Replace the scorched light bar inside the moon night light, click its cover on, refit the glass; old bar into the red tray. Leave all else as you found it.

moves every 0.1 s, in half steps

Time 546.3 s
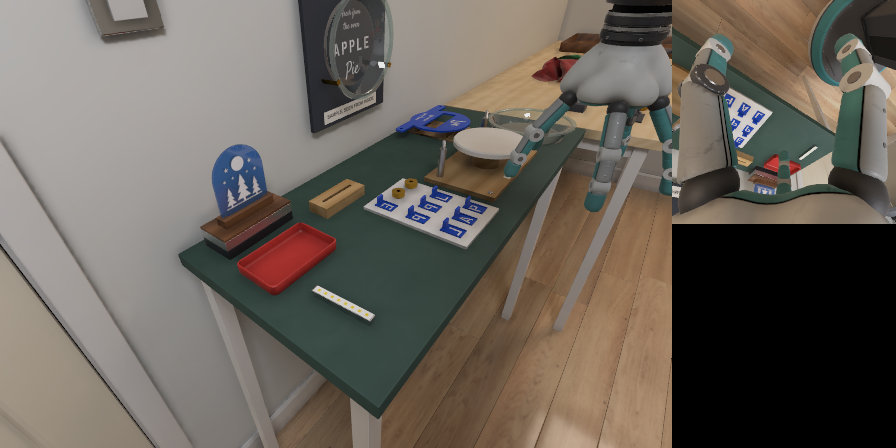C535 R578557357500600500416500446158t500410647i585472647m553573647r447573647l415472647e570410299

R501498497
Ri502499499l498499499
Ri510497495l490497495
Ri519494489l481494489
Ri518494489l482494489
Ri516495489l484495489
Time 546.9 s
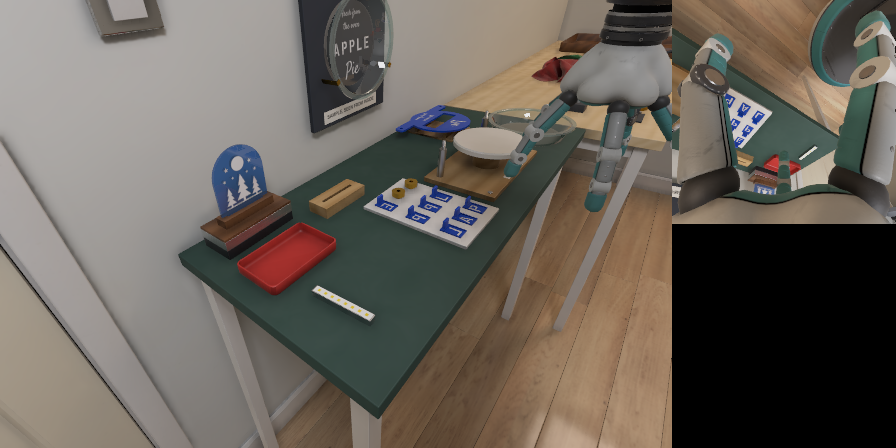C535 R578556357500600500416500446158t500410647i603466637m553573647r447573647l397466637e570410299

Ri512496491l488496491
hold
hold
R496498500
R475496505500508500500t500504500m498497500r502497500
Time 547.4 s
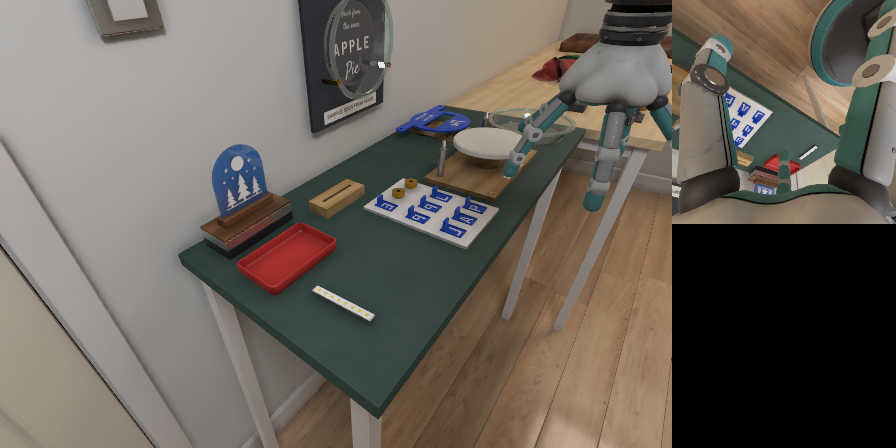C535 R578556357500600500416500446158t500410647i613463629m553573647r447573647l387463629e570410299

R454494507500514500500t500507500m496494500r504494500
R440492511500518500500t500510500m494492500r506492500
R435492511500518500500t500510500m494492500r506492500
R433492512500518500500t500509500m494492500r506492500
R434492514501520502500t500507500m494491500r506491500
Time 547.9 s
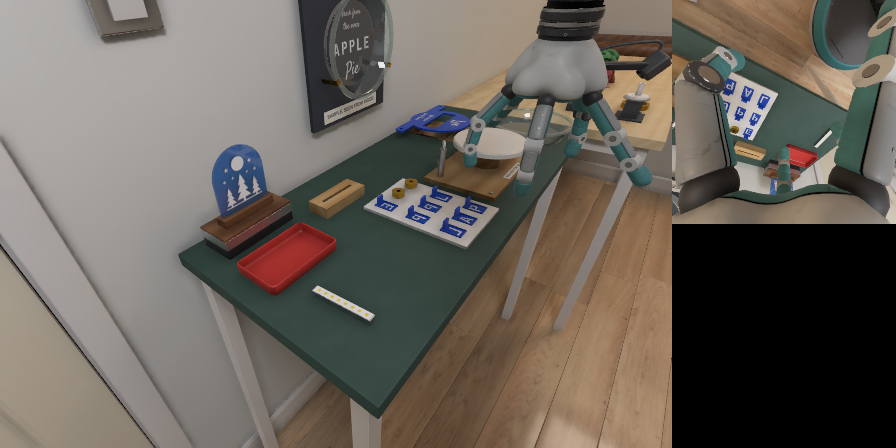C535 R561555361501600500408500461134t500425647i613463629m544561647r456561647l387463629e562410300

R434492514501520502500t500505500m494491500r506491500
R435492511500520500500t500505500m494491500r506491500
R435492511500520500500t500506500m494491500r506491500
R436492513501518502500t500507500m493491500r507491500
R436492513501518502500t500508500m493491500r507491500
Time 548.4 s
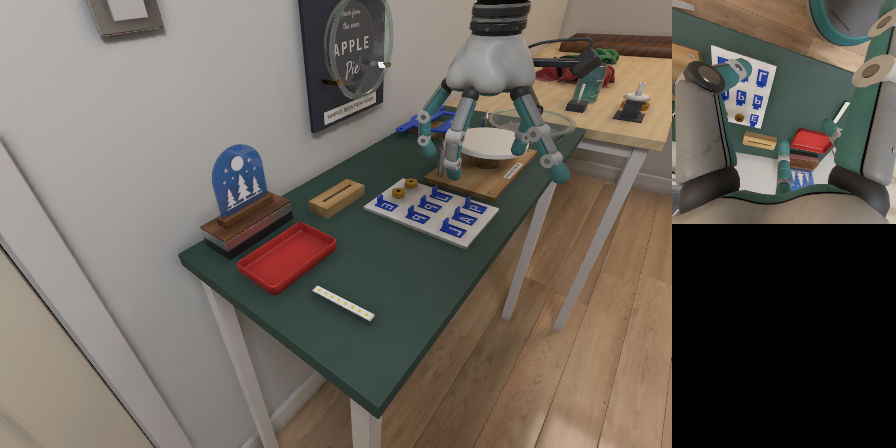C535 R545553365500600500403500477109t500433647i613463629m536548647r464548647l387463629e554411301

R434492514501518502500t500508500m493491500r507491500
R434492514500520500500t500508500m493491500r507491500
R436492513500520500500t500508500m493491500r507491500
R436492513501518502500t500509500m493490500r507490500
R436490513501518502500t500510500m493490500r507490500
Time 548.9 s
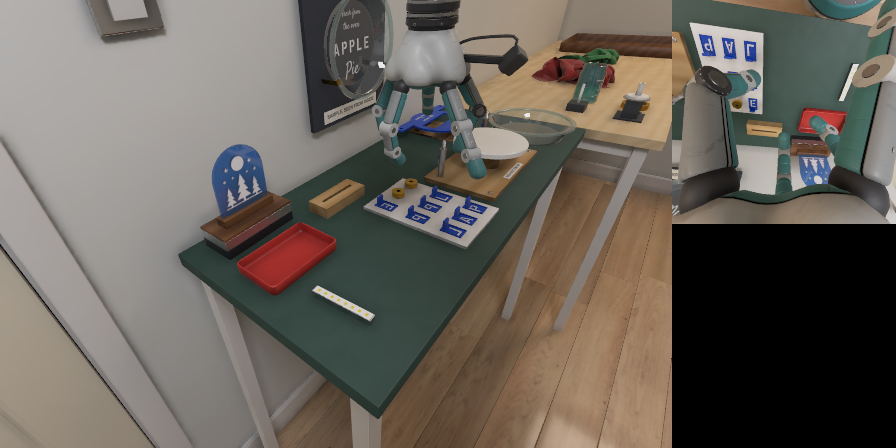C535 R527552369500600500400500495078t500446647i613463629m526535647r474535647l387463629e546414302

R435492511500520500500t500510500m493490500r507490500
R433492512500520500500t500511500m493490500r507490500
R434492514501518502500t500511499m493490499r507490499
R436492513501518502500t500511499m493490499r507490499
R436492513501520502500t500511500m496495500r504495500
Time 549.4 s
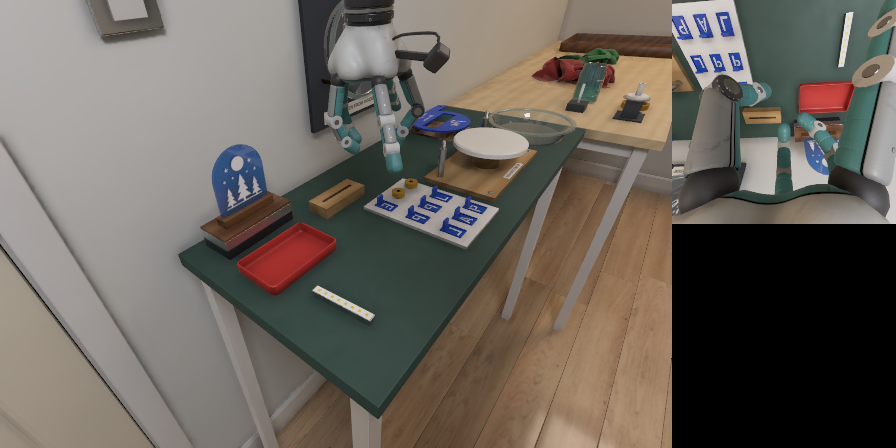C535 R507550373500600500401500515040t500464646i613463629m514520647r486519647l387463629e538417303

R436492513500520500500t500511500m497496500r503496500
R436492513500518500500t500511500m498497500r502497500
R437492514501518502500t500509500m499499500r501499500
R437492514501520502500t500509496i499501501m494491496r506491496l501501501
R436492513501520502500t500501500i500501500m499499500r501499500l500501500
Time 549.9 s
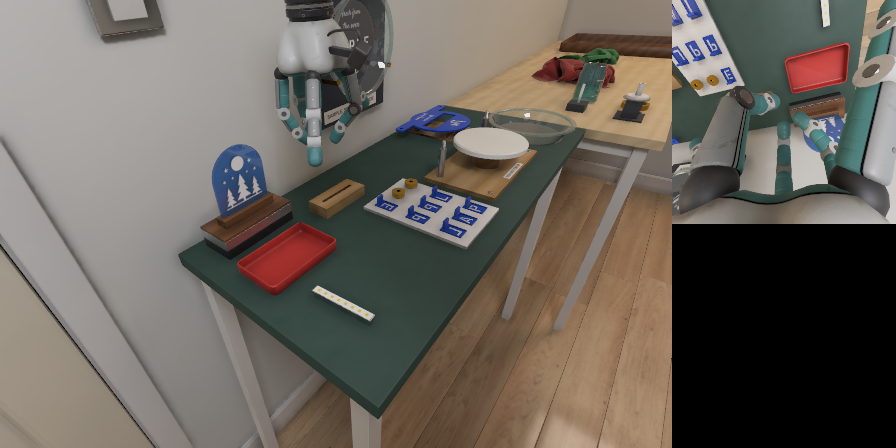C535 R491548377500600501405500531024t500478646i613463629m511516646r488516646l387463629e530423305

R436492513498518501500t500502500i500500499l500500499
R436492513498518501500t500508497i498500501m496495497r504495497l502500501
R436492513501520502500t500499501i501499499m501502501r499502501l499499499
R436492513501520502500t500499501m500501500r500501500
R436492513500518500500m503504502r497504502
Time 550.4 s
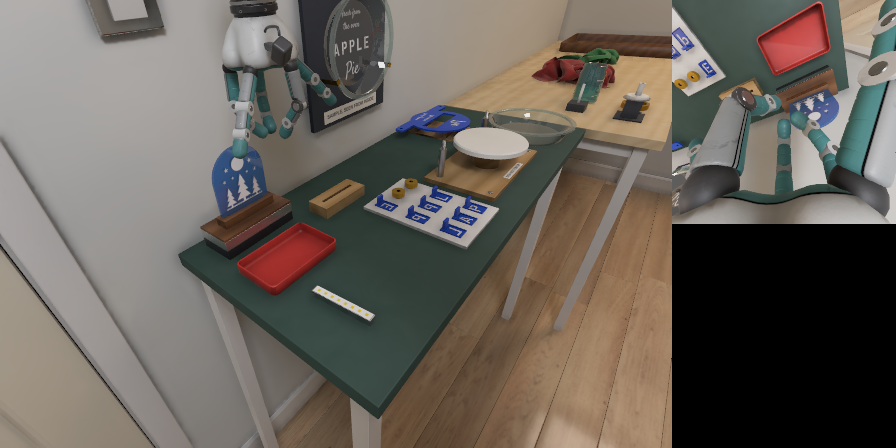C535 R473546380500600500412500548019t500480646i613463629m510514646r490514646l387463629e521431307

R437494514500518500500
R439500513501518502500
R443504513501518502500
R461512508501514502500
R481518503501508502500
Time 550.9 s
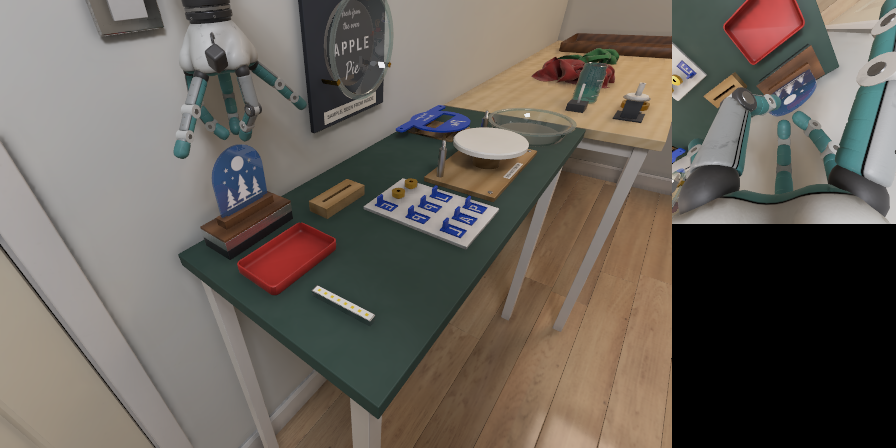C535 R457548384500600500421500561023t500480646i613463629m511516647r489516647l387463629e514442310

R497512502
R500504500
hold
R502498499500500500500
hold
hold
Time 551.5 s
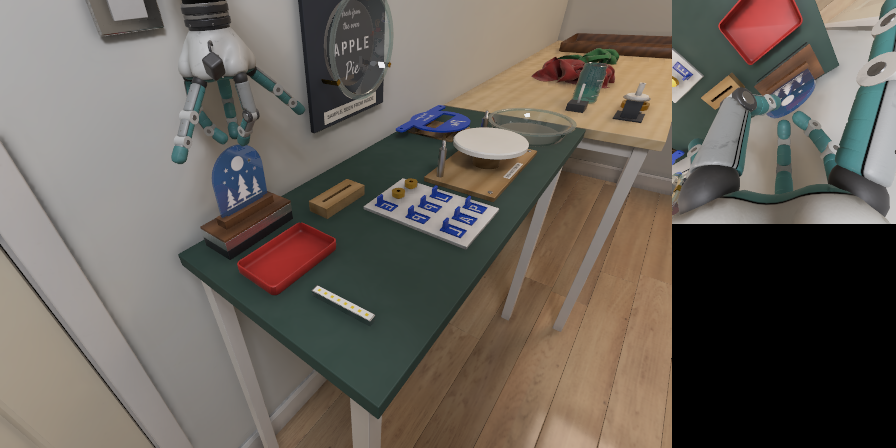C535 R456550384500600500422500563023t500480646i613463629m511516647r489516647l387463629e513444310

hold
R504496500
R506496499
R506496499
hold
hold
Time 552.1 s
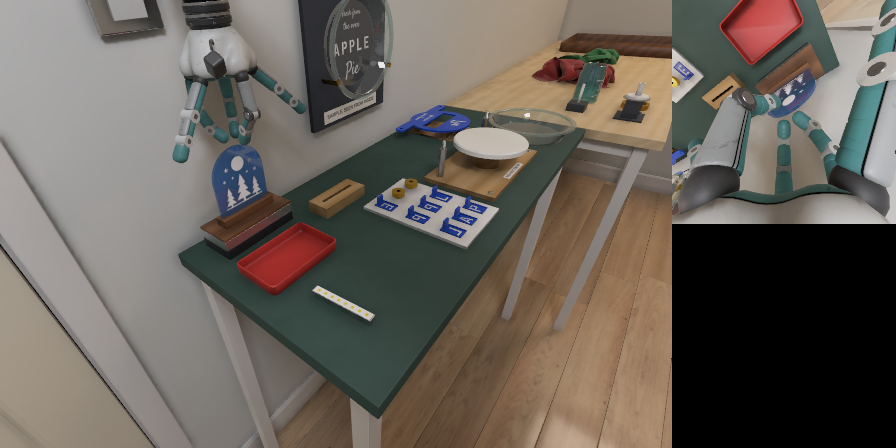C535 R457549384500600500422500563023t500480646i613463629m511516647r489516647l387463629e513444310

R494512506504500503500
R485528510506500506500t500501500m499499500r501499500
R488544507t500504500m497496500r503496500
R497552502502500503500
R500550500t500504501m497496500r503496500
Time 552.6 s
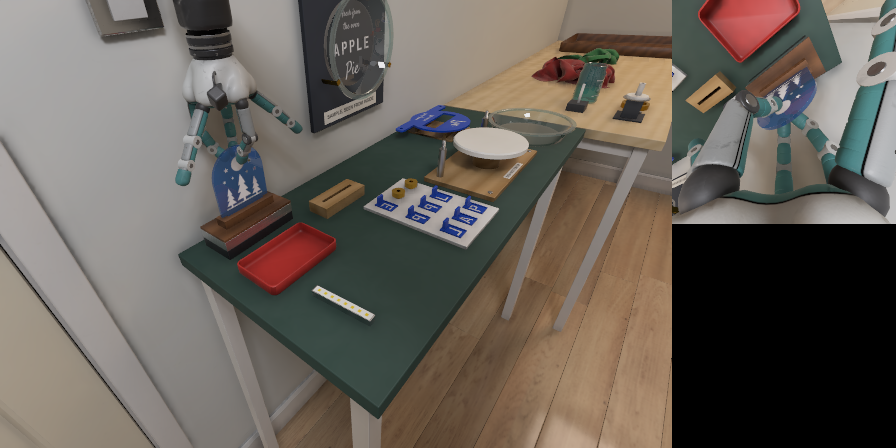C535 R454560386497600503422496563015t500483646i613463629m509513647r491513647l387463629e511449312

R503542501t500504501m497496500r503496500
R503530501t500505500m497496500r503496500
R503520501t500506500m497495500r503495500
R503510498t500506500m496495500r504495500
R503502498t500505500m495494502r505494502
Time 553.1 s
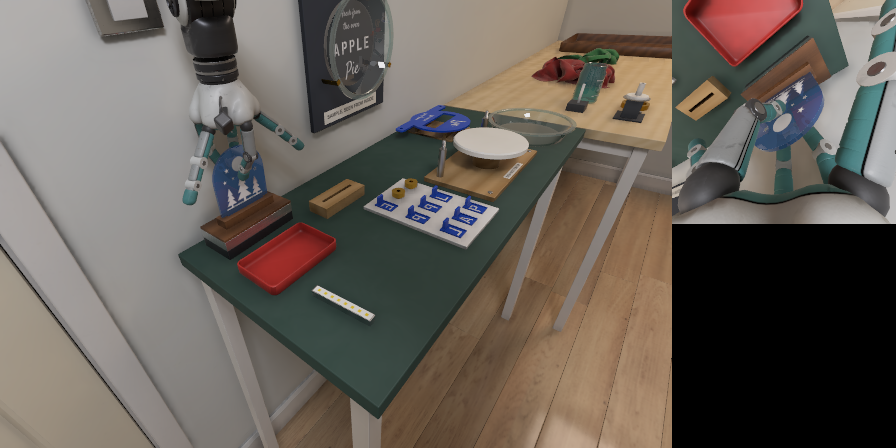C535 R454566386497600503422496562005t500490647i613463629m507508648r493508648l387463629e511454313

Rt500504497i499500501m495494499r504495498l501500501
Rt500511492i495502504m492491491r508491491l505502504
Rt500518487i494502505m489486485r511486485l506502505
Rt500520486i494502505m488486485r512485485l506502505
Rt500519488i494502505m488484487r512484487l506502505
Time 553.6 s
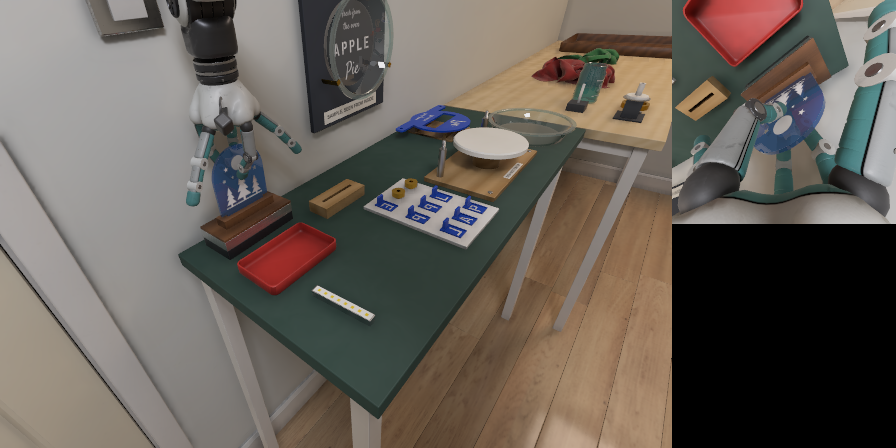C535 R454566386497600503422496562002t500492645i607465634m506507648r494507647l393465634e511454313

Ri494502505l506502505
Ri494502504l506502504
R502494499i494502504r512483487l506502504
Ri494502504l506502504
Ri493502504l507502504
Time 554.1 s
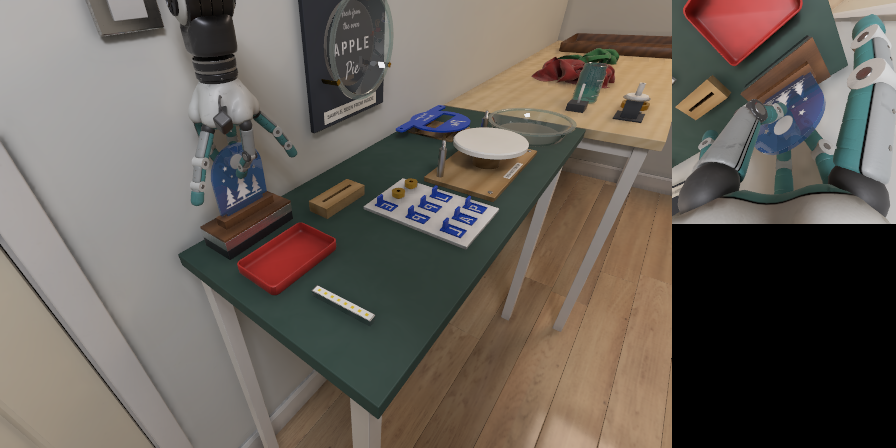C535 R453566386497600503422496562002t500493646i598468640m506508648r494508648l402468640e511454313

Ri493502504l507502504
Ri494502504m488484487l506502504
R503486498i494502503l506502503
R505466497
R509452500i499501500l501501500
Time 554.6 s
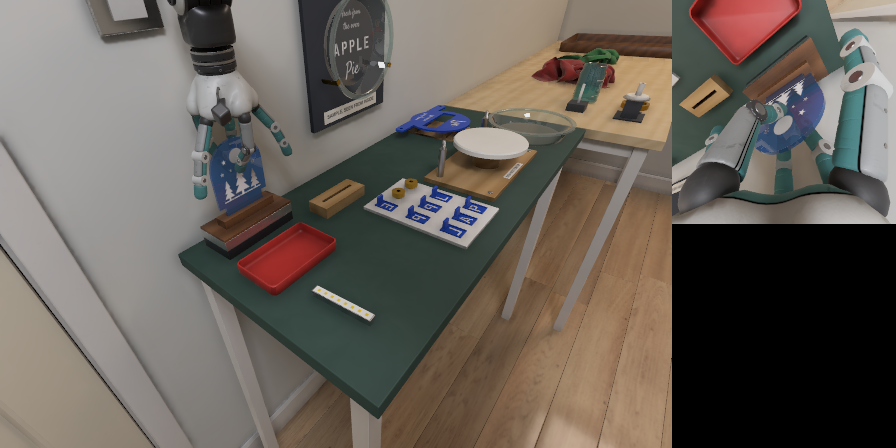C535 R454562386497600503422496562002t500493646i589471645m506508648r494508648l411471645e511452312

R515448503i499500500m489484488l501500500
R536460515
R563478531501502502500
R583496543502504503500
R590504546504504503500
